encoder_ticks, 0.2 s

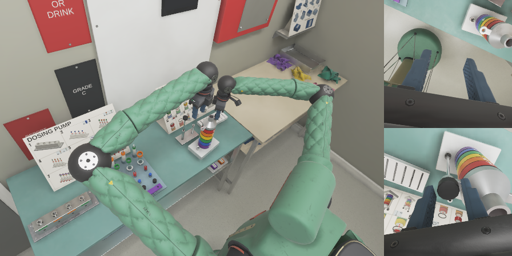R joints 115 62 -104 119 -76 91 -160, 658 -317 250, 0 0 -100, -58 82 0, 36. L joints 113 20 -81 104 115 -100 99, 610 -100 428, 0 0 -100, 19 -98 0, 46. Torso joints 630. Base. Camera 130 460 1152, 44 -49 -75, -64 -76 12
3360,2753,860,3397,1180,3086,228,36,3336,2275,1122,3233,3356,915,3176,46,630,0,0,2048

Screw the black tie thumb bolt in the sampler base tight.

3358,2753,862,3398,1179,3086,208,36,3336,2276,1122,3233,3356,915,3176,46,630,0,0,2048
